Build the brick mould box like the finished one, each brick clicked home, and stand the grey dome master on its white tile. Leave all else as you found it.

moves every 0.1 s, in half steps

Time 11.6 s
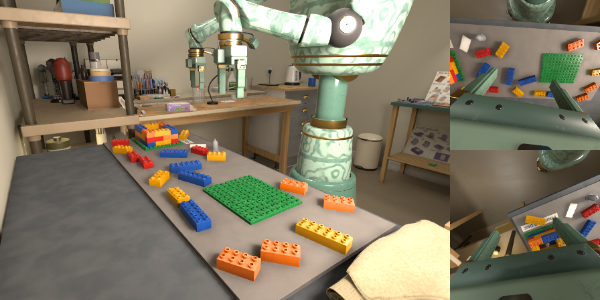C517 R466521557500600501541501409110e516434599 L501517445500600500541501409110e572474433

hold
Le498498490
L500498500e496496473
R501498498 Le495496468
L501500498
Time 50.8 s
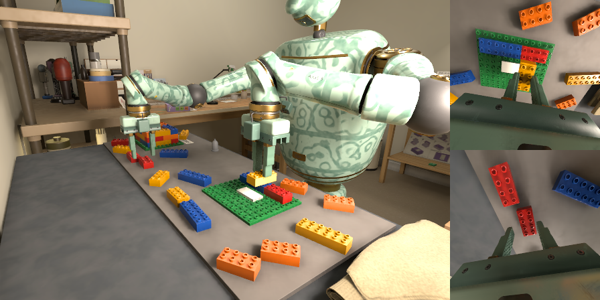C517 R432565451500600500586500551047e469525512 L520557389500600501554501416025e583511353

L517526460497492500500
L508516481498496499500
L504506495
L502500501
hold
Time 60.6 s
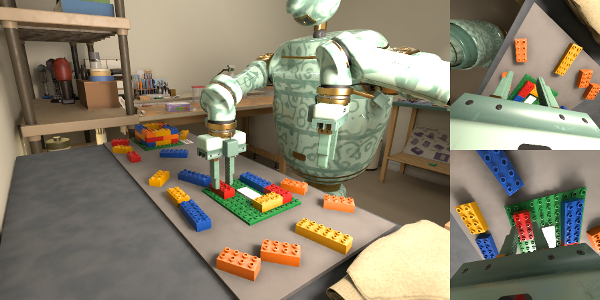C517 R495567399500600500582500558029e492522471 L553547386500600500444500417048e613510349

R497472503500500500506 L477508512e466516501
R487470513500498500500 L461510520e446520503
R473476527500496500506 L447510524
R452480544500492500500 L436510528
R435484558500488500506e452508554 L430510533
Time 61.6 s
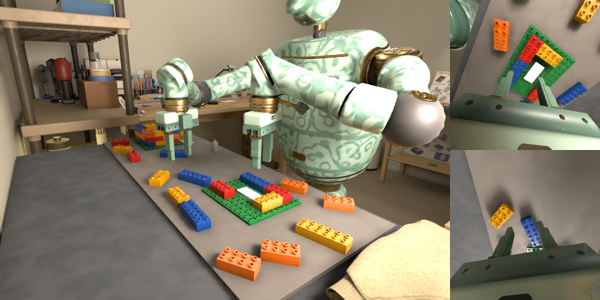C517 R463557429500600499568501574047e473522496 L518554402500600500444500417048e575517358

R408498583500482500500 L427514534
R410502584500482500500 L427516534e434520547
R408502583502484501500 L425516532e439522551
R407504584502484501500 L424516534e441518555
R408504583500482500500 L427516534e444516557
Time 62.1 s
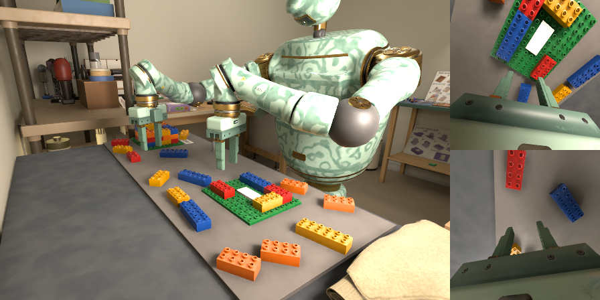C517 R437558453500600500554500584047e468524513 L497559412500600500444500417048e558521371

R408506583499482502500 L427516534e446516561
R409510581499482502500 L427518534e447514566
R408512583500484503500 L433518529e456512565
R412512581500484503500 L444518525e464510558
R420514574500484503500 L459518519
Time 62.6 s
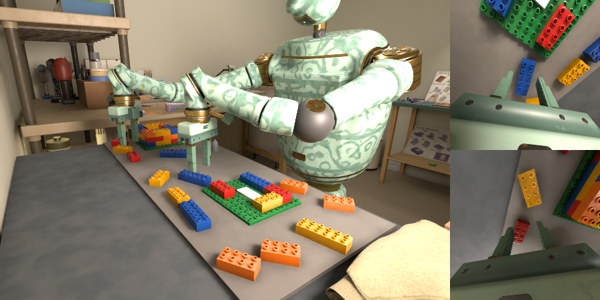C517 R412561476501600499540500592047e467524520 L480564420500600500444500417048e544524389

R429516563500486503500 L472516513
R445516546500490503500 L486508504500500500500
R466516529500494503500 L497502500
R484510513
R496502502
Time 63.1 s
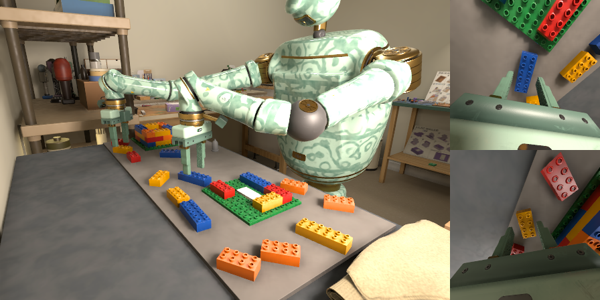C517 R402565486501600499533500594047e466519518 L477566421500600500444500417048e542525393

R498498499502500501500
hold
hold
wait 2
R501498498
R503498497
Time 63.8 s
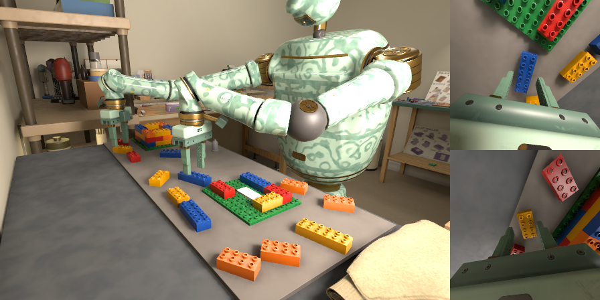C517 R401565486500600500533500594047e466519517 L477566421500600500444500417048e542525393

hold
hold
hold
L502504501500500500488
L500512503500498500481
L500516503
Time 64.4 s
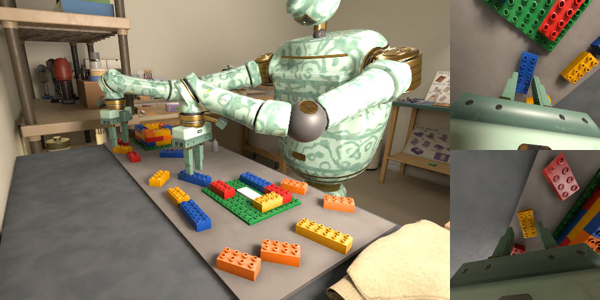C517 R402565485500600500533500594047e466519517 L477567421500600500444500417029e542526393

L502514501
hold
L501502498
L501502498499500502471
hold
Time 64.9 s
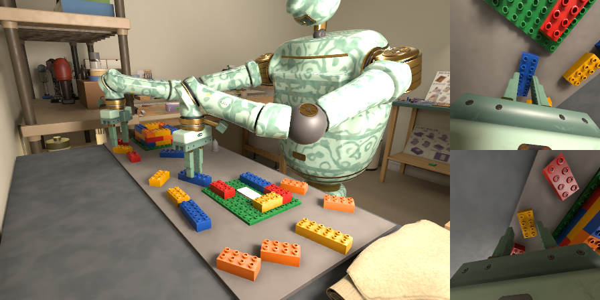C517 R402565485500600500533500594047e466519517 L477569421500600500444500417025e543527394

L502498501
L502476501
L501450498
L510440488502504501500
L523446475501508498500
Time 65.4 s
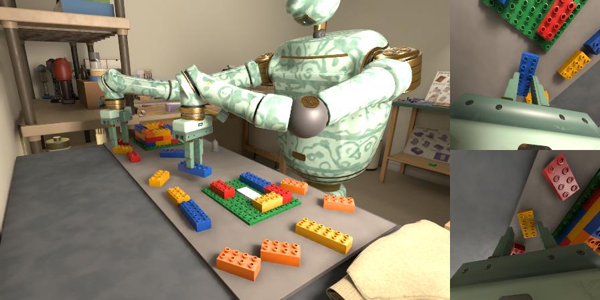C517 R401565485500600500533500594047e466519517 L477561420499600500443499418025e542522391

L537458458501512498500
L548468444500516500500
L559480429500518500500e551502433
L567490420500522497500
L569500417500524497500e571500431
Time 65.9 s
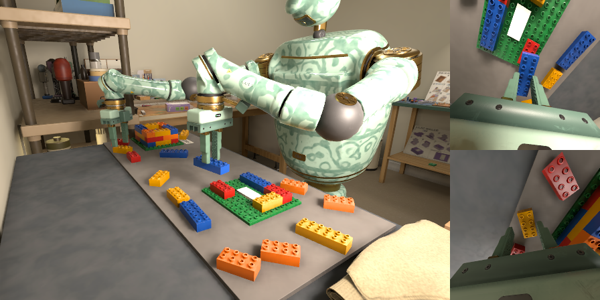C517 R402565485500600500533500594047e466519517 L491553404499600500431499427025e554520374

L569508417501522498500e576502438
L563516425501520498500e572514452
L555520434498518499500e563522466
L540526453498514499500
L526528467500508500500
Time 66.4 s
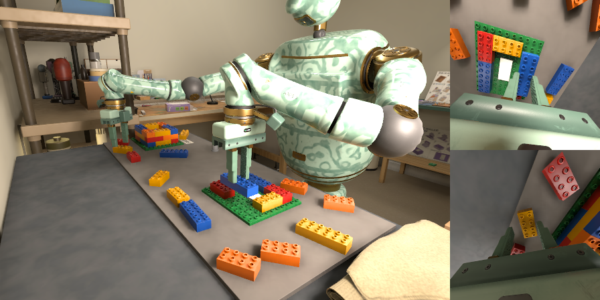C517 R402565485500600500533500594047e466519517 L506558385500600500419500441025e572524362

L514516483
L505504497
L502500501498500499500
hold
L500498500
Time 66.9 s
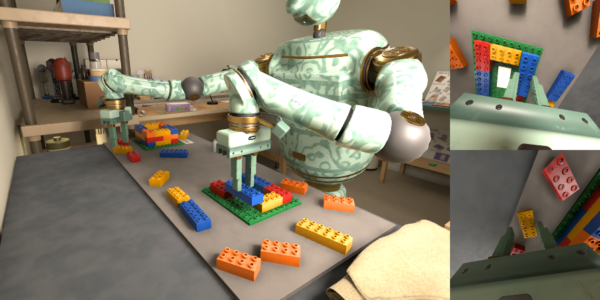C517 R401565485500600500533500594047e466519517 L508560382500600500419500442025e574526361

R502498501500500500489 L500500500
R505500507 L500512503500502500500
R508502509500498500500 L499524504
R505504507 L499526504
R503508503500500500493 L501520506
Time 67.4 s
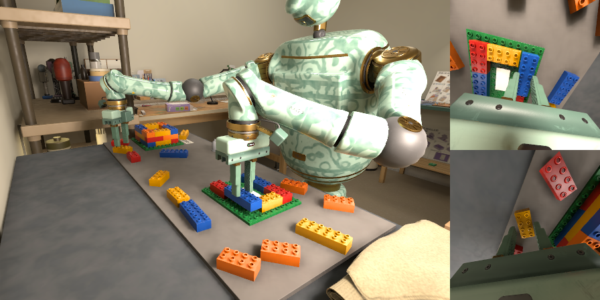C517 R402566487500600500532500595036e466520519 L507565383500600500418500443025e574529362

R502512501 L502514504
R502514501 L502508504
hold
R500502500 L500502500
hold
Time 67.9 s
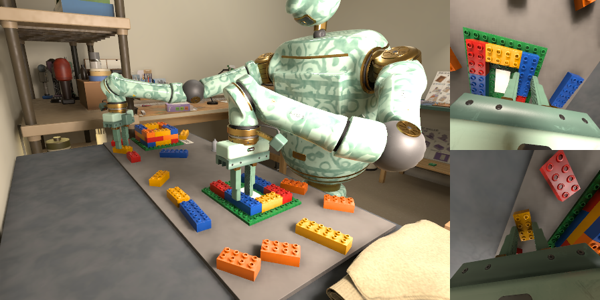C517 R403568487500600500533500595029e466521519 L508567384500600500418500443025e575531363

hold
R500502500500500500471 L500512500
L500522500
R500502500 L498528499
L498532499e503528512
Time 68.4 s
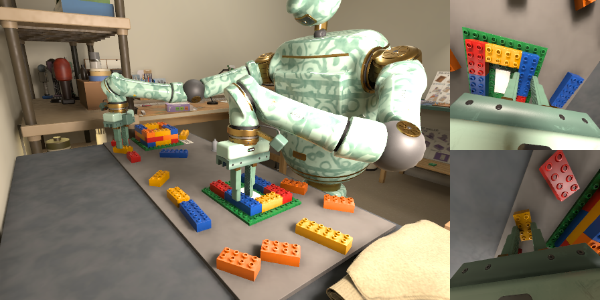C517 R403568487500600500533500595024e467521519 L508567384500600500418500443025e575531363

L498534499
L497530497
L497502497
hold
hold
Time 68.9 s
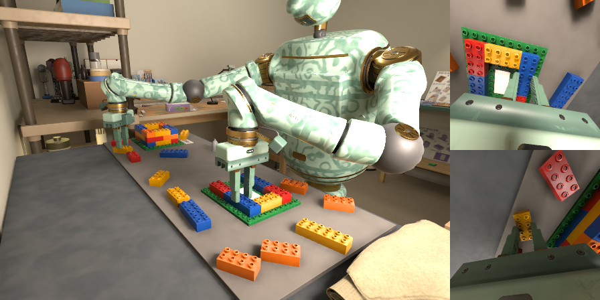C517 R403568487500600501533499594024e466522519 L507568383500600500418500443025e574532364

hold
hold
R500482500 L502502501500500500510
R501462498 L502502501500500500505
R513450490500496500500 L502500501
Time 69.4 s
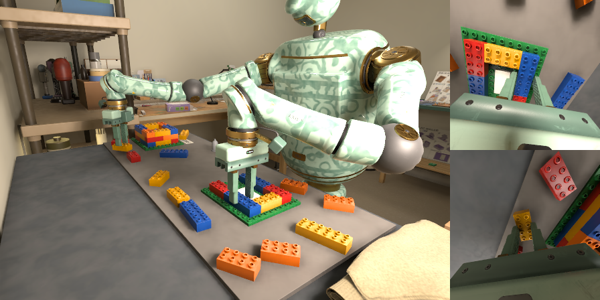C517 R403564487500600500533500595024e466520520 L507568383500600500418500443031e575532364

R530450478500492500500 L500492500
R553458463501486498500 L500482500500500500497
R571464449500482497500 L501474498500498500504
R587468436498478499500e498494519 L507474485500492500500
R598474430498474499500e492476519 L513478467500484500507
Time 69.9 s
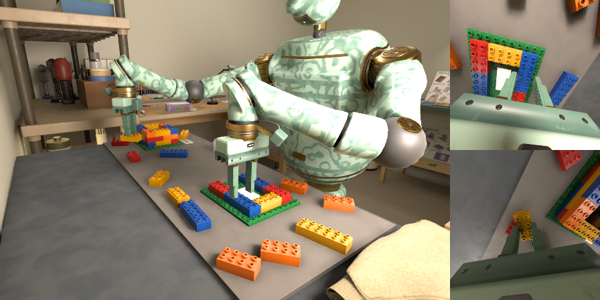C517 R418553475499600500519500598024e466521524 L507564382500600499419500441035e575528362

R603482426500472497500e493478502 L522484441502470501500
R604486425501474496500e497488482 L529492419503460500506
R603488423500474497500 L534498399500452500500
R601492425500472497500 L538502392498446499500
R604496425500472497500e502484456 L537508399500448500500e540498488
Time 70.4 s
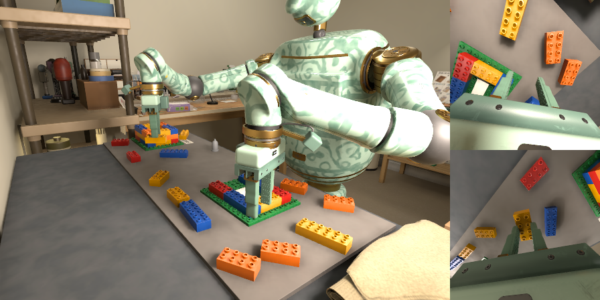C517 R445550454500600500493500600024e466518519 L515562358501600500449501414048e586524356

R603498423498474499500 L533512411499456502500e531506494
R601502425498474499500 L524518435500468500500
R603506426500474500500 L517518457498478499500
R600506426500474500500 L508510478497490500500
R600508426498472499500 L502502494
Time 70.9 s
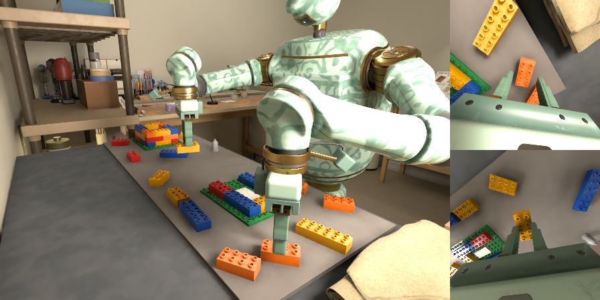C517 R473551432500600501468499595024e469516501 L521566342500600500474500403048e591525355

R599514428498472499500e541518420 L502500501500500500500
R598516430498474499500e548522421 L500500503
R590518436498478499500e550520428
R578522444498480499500e550522440
R558526459497484500500
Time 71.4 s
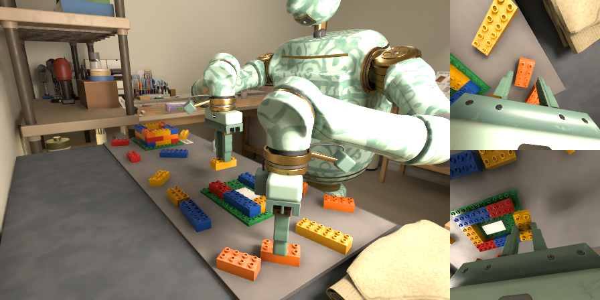C517 R498556413501600501447500585024e482521481 L521566342500600500475500403048e591525355

R538526472499490502500
R518518487
hold
hold
hold
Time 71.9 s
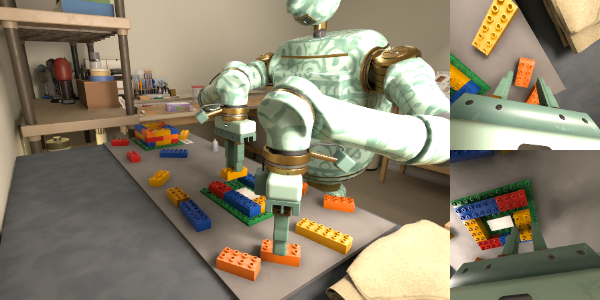C517 R503560410500600500443500582024e487524477 L520566342500600500474500403048e591525355

hold
hold
hold
R499498502
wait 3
R498502499503498493500 L503504503500500500488
R498506496508496486500 L505512504499500502481
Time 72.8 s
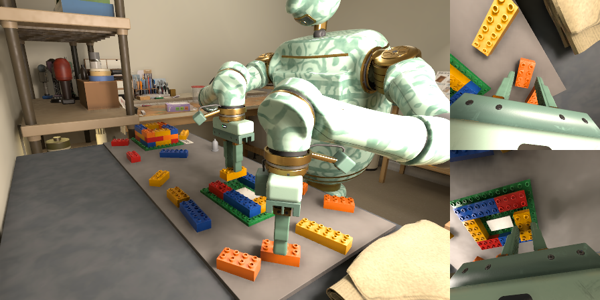C517 R502560410502600502442500582024e487524477 L521567342500600500474500403043e591526355

R500512497508498491500 L503516503
R498514499503500497500 L502512501
R497508500 L500508503
R496502499
R498504499496500505500 L500502500
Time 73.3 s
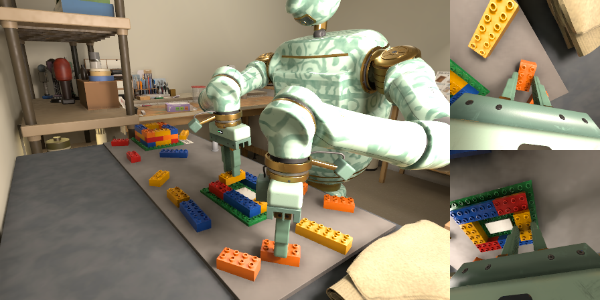C517 R501563409507600505442500581024e488525476 L521569343500600500474500403029e592527355

R503506500494500511500
R503510503494500511500
R503516503495500506500
R502514501
R502508501
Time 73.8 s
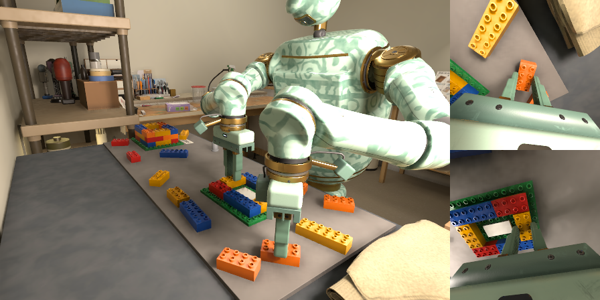C517 R502566409500600500442500581024e488528477 L521569343500600500474500403029e592527355

hold
R502502501
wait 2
R500508500 L500502500498500499471
R500516500
R500522500
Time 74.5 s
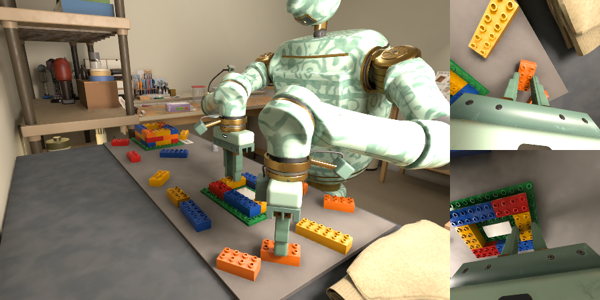C517 R502566409500600500442500581024e489529477 L521569343500600499474499403025e591527356

R500524500
R498522499
Re509522505
R499514502
R502504501
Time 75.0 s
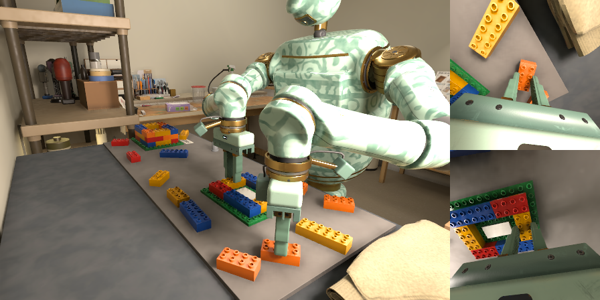C517 R502567409500600500442500581024e489530477 L521569343500600500474500403025e591527356

R502502501
R502500501500500500510
R502500501500500500505
hold
hold
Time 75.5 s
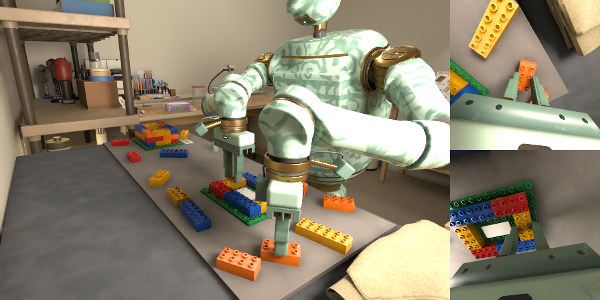C517 R502567409500600500442500581029e489530478 L521569343500600500474500403025e591527355

hold
hold
R500486500 L500488500
R497472500500500500506 L500472500500498500500
R484468510500508500500 L501462508500496500500
R470472522500518500506 L503462518500490500500
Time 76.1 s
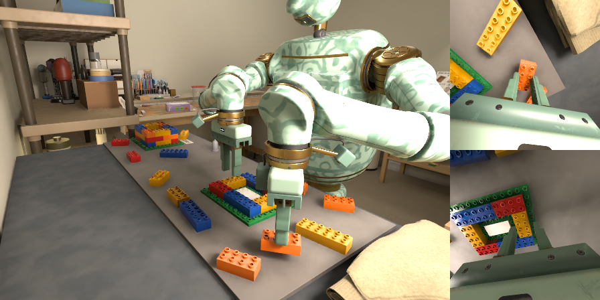C517 R500562411500600500446500584041e487526478 L521564344500600499477499403025e591524354

R447480537500530500500 L505464532500484500500
R426486548500540500506 L507468542500478500500
R408488560500550500500 L508474550500472500500
R399490565501556498500e455490572 L509478556503470500500
R394494569501558498500 L509484559503470500500
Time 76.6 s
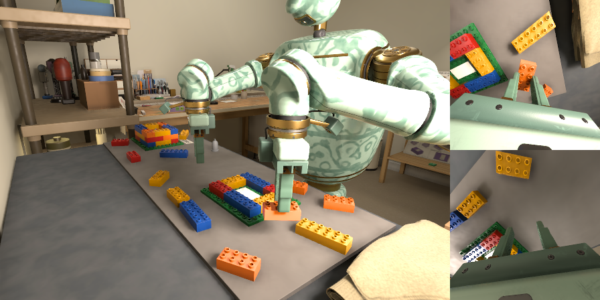C517 R476558426501600500487500599047e474522494 L523556357500600499501499400025e594518352

R394500569502558501500 L509490559500468500500
R394500569502558501500 L509494559500468500500
R395502567500558500500 L509496559503468500500
R395506567500558500500 L509500559503468500500
R394508569502558501500e491500544 L509504559500470500500e492498501
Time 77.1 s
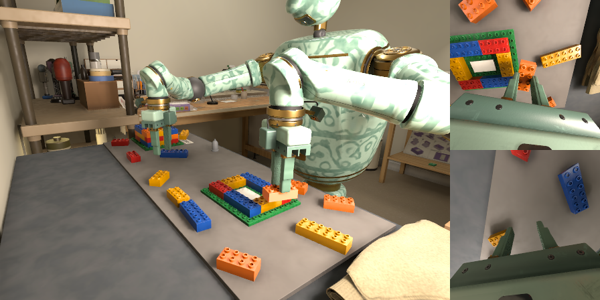C517 R447559445501600499543500590047e467519512 L526556373500600499531499405025e594514351

R394510569502558501500 L509506559500470500500e490500502
R397514568502556501500 L509508556502468501500e489498501
R404514562502552501500 L508510550502470501500e489500501
R417516552502546501500 L508514545501476498500
R440516539500534503500 L505514535501482498500
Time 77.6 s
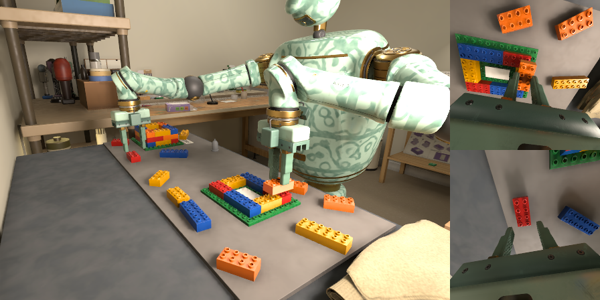C517 R423563461501600500579499562047e466518518 L528558386500600499554499416025e591514351

R462518526500520503500 L504516524500488500500
R483512512499510502500 L504510511
hold
hold
R500498500
R500500500
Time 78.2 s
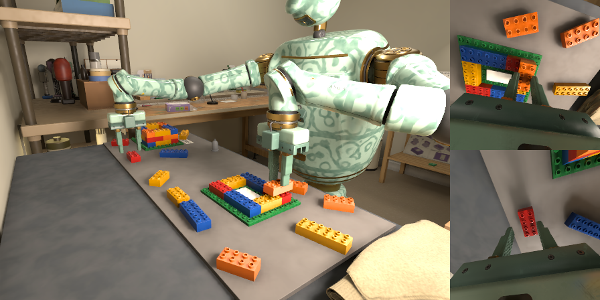C517 R417565465500600499585500553047e466518518 L529560389500600499558499419025e590515352

R503500500500500500489 L500500500
R508500506502498501500 L498502496
R511502512 L497504495
R508506509
R503508503500500497493 L500502500
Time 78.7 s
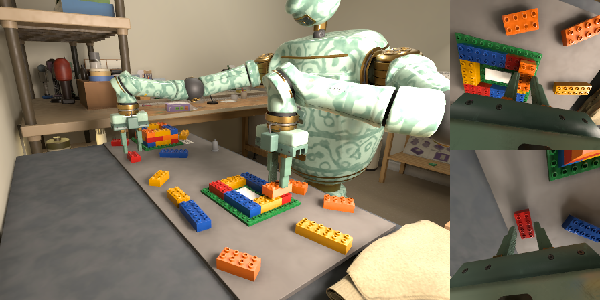C517 R419566466499600500584500554036e466520521 L528561388500600499558499419025e590515352

R501512498 L500504500
R501514498500500500500 L500506500
R500510503 L502504501
hold
hold
R500504503500500500470
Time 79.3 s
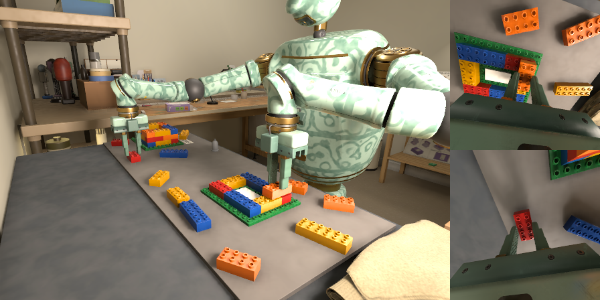C517 R419568466500600500584500554029e466520520 L528562388500600500558500418025e590516352

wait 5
L502502501
L502500501
hold
L502498501500500500500
L502500501
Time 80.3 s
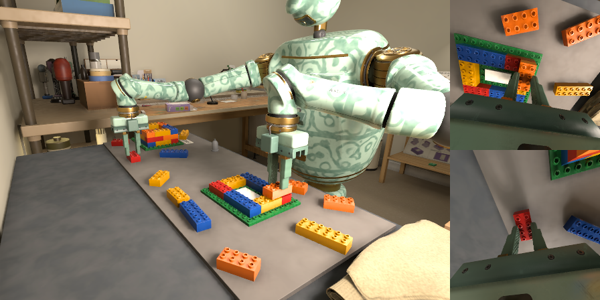C517 R419568466500600499584501554024e466521521 L528562388500600499558499418025e591516352

L500502500
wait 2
L500510500
L498516499
L498522499
R500504500 L498526499
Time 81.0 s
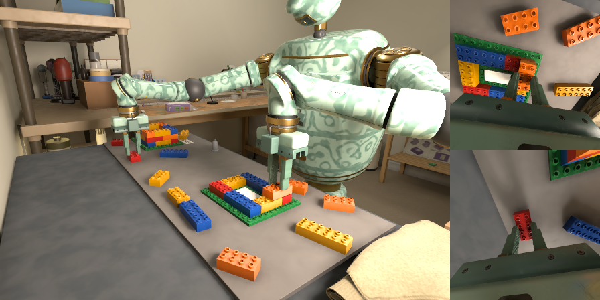C517 R419568466500600499584501554024e466521520 L528563388500600499558499418025e591517352

L498522499
hold
L498514499
L500504500
L500502500
L499500502500500500510
